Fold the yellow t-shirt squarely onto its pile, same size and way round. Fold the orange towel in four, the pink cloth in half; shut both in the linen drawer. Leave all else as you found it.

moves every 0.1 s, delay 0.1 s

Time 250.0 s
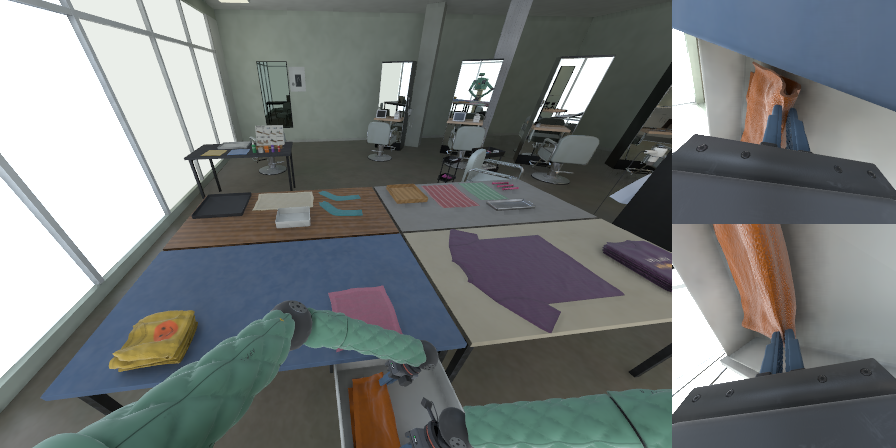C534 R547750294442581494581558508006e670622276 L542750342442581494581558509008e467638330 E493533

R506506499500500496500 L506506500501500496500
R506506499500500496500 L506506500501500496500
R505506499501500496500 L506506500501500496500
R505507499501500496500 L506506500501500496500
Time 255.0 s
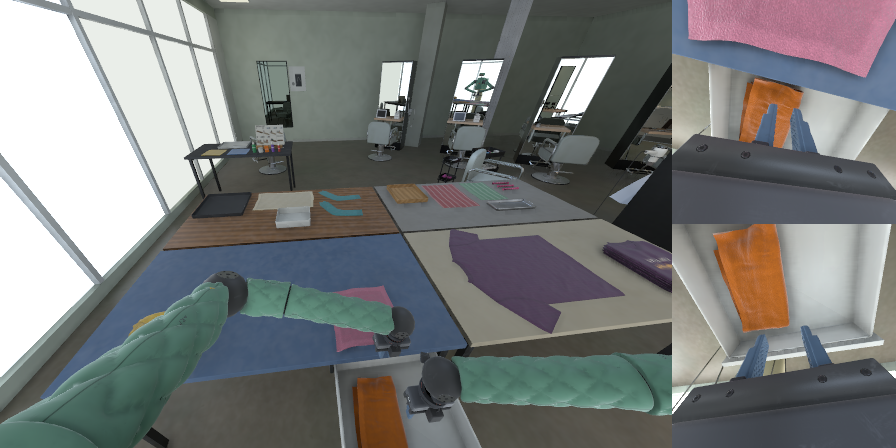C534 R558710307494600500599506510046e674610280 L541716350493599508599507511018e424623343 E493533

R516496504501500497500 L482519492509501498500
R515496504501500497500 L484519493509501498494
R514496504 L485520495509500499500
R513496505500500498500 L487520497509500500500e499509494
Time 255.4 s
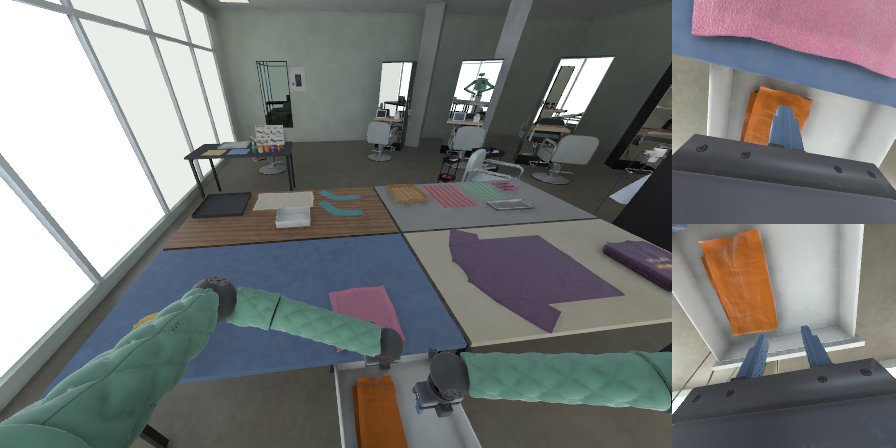C534 R565708310499600500599501510046e677605278 L533725347496597523599502511000e417627340 E493533

R513496506 L489521497508501500500e501509495
R513495506 L489523498507500501500e502512494
R512495506 L489524498507500501500e503514493
R511494506 L491521498508500501500e504512493
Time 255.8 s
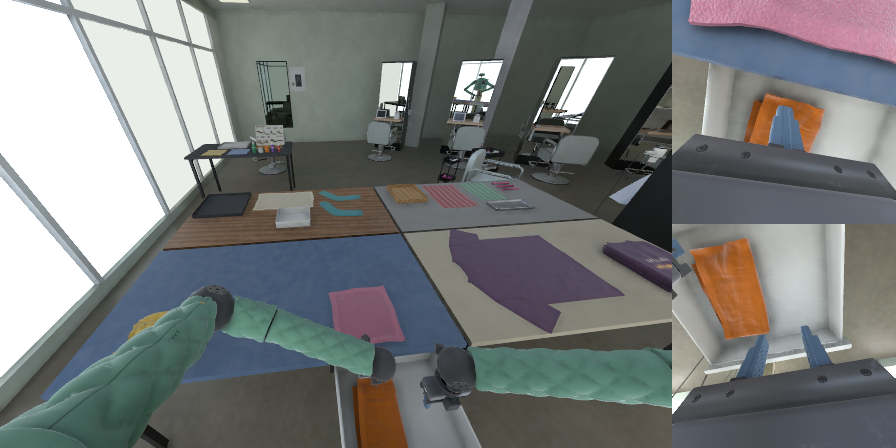C534 R571707312500600500599500510046e679600276 L529734347496594533599500510000e416632338 E493533

R510495505 L492521497508500501500e505513492
R507496503 L494519498507500501500e506513493
R504498501 L495517499505500500500e506511494
R503499500 L497514500e506508495
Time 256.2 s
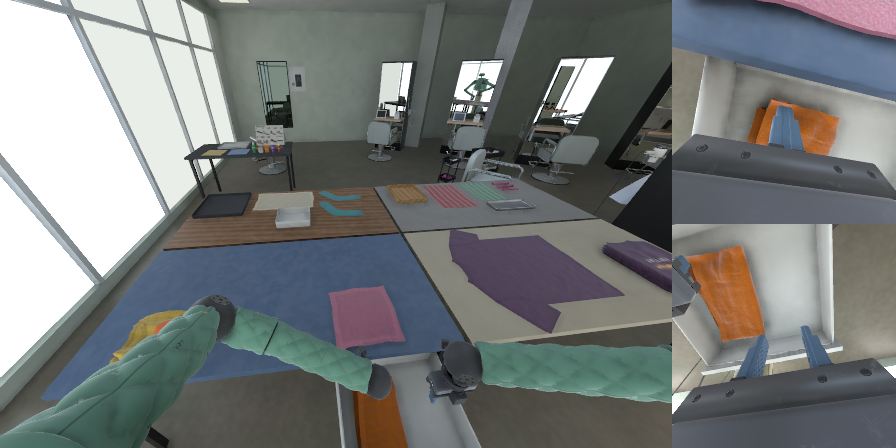C534 R576705315500600500599500510046e681596274 L525745346495590544599501510000e417637334 E493533

R503499500 L497513502501500500500e506506496
L497512503e506506497
R501498499 L498511503
L498509505
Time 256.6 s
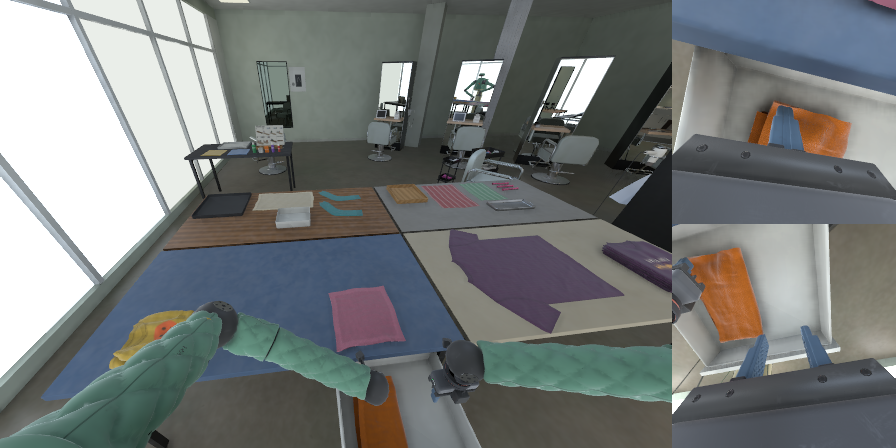C534 R577706315500600500599500510046e681595273 L524752347495588546599500510000e418640333 E493533

R500499499 L499506504
L499503503
hold
L499499500
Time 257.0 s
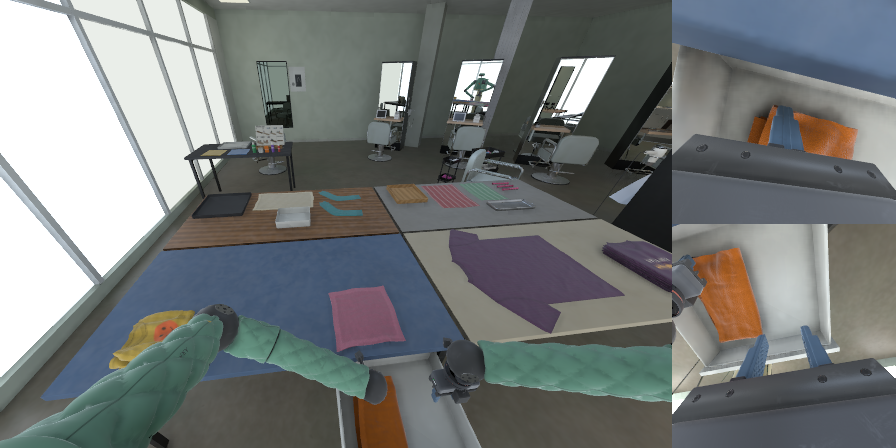C534 R578706316500600500599500510046e682595273 L524755349495589546599500510000e419642332 E493533

hold
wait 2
L499500499
L499502499
L499504499
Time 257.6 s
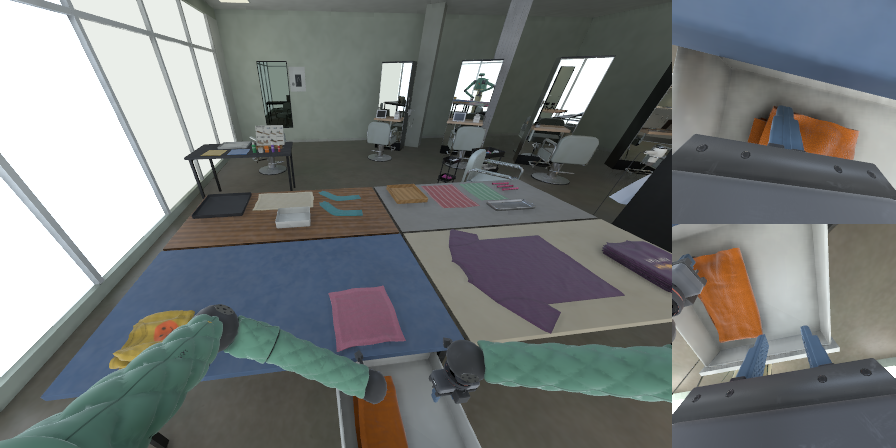C534 R577706316500600500599500510046e682595273 L524756350495589546599500510000e418642331 E493533

L500504499
L499504499
L499504500e506502500
L499505500e506502500
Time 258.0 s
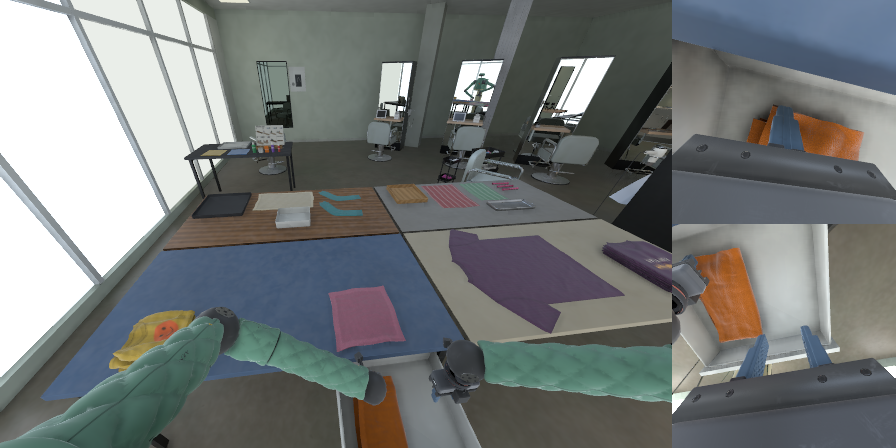C534 R577706316500600500599500510046e682595273 L524758350495589546599500510000e419643331 E493533

L499504499e506503499
L499504498e505503498
L499504499e505503498
L499505499
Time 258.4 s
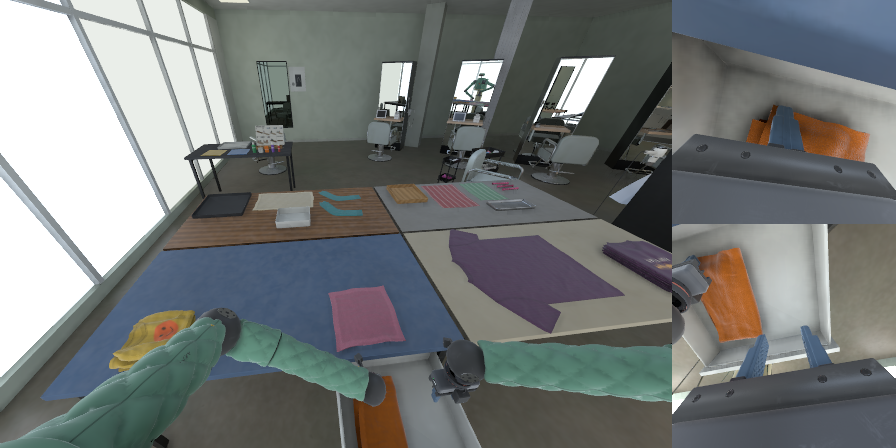C534 R577706316500600500599500510046e681595273 L524761350495589546599500510000e420644330 E493533

L499504500
L499504500501500500500
L499498499500500500500
hold
